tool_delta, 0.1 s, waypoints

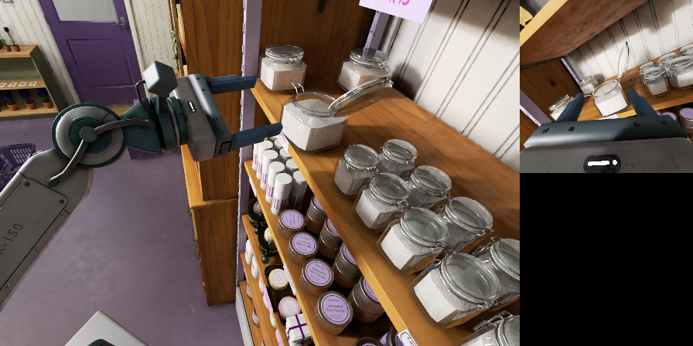R 14 195 366, 88 0 48, 44 38 -81, 83. Camera 1926, 5 67 74, 100 -7 0

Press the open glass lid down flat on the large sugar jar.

R534540542499500501456
